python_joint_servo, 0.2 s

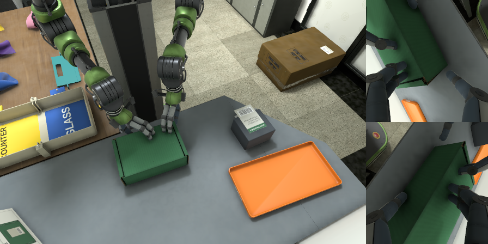R joints -20 -15 106 -1 -94 -29, 391 -62 59, 39 46 -80, 52 61 60, 82, tips 0 -49 145, 12 50 146, -12 50 146. L joints -30 -17 108 -5 -94 -6, 386 57 62, 52 -29 -80, -62 52 -59, 77, tips 0 47 146, 12 -48 147, -12 -46 147. Torso joints 792. Base. Camera 861 -57 821, -52 18 -84, 32 95 0
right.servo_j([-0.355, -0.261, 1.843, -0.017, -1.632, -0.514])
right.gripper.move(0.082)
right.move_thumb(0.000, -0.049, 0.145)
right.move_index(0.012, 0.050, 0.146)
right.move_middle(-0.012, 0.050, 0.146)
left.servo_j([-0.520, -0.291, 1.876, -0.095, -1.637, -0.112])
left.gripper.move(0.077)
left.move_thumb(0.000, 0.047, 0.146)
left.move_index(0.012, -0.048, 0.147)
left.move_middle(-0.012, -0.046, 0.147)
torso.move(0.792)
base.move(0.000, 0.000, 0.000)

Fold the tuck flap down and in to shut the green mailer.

right.servo_j([-0.270, -0.266, 1.792, 0.038, -1.489, -0.723])
right.gripper.move(0.067)
right.move_thumb(0.000, -0.046, 0.146)
right.move_index(0.012, 0.045, 0.147)
right.move_middle(-0.012, 0.045, 0.147)
left.servo_j([-0.527, -0.273, 1.848, -0.106, -1.667, -0.117])
left.gripper.move(0.062)
left.move_index(0.012, -0.020, 0.145)
left.move_middle(-0.012, -0.046, 0.148)
torso.move(0.791)
